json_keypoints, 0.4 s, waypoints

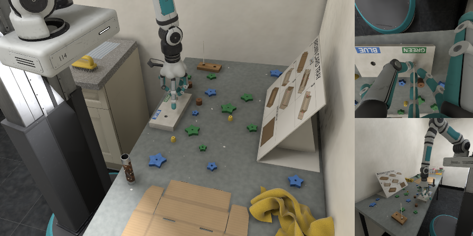R 291 326 861, 0 0 -100, 73 68 0, 15, tips 0 -15 147, 113 -36 129, 9 13 147, -9 12 147, -113 -37 129. Base. Camera 818 -552 1568, -40 66 -64, 88 46 -7
{"arm": {"points": [291.5, 326.7, 980.9, 278.7, 314.4, 860.9, 304.2, 338.2, 860.8], "thumb": [0.0, -15.4, 146.9], "index": [113.0, -36.4, 129.1], "middle": [9.2, 12.8, 147.1], "ring": [-9.1, 12.3, 146.6], "little": [-112.7, -36.6, 129.3]}, "base": [0.0, 0.0, 0.000]}

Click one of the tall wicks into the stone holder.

{"arm": {"points": [291.5, 326.6, 978.9, 282.5, 318.0, 858.9, 300.4, 334.6, 858.8], "thumb": [0.0, -9.4, 146.9], "index": [113.0, -36.3, 129.2], "middle": [6.1, 7.7, 147.1], "ring": [-6.1, 8.3, 146.6], "little": [-112.6, -36.6, 129.5]}, "base": [0.3, -0.4, 0.000]}
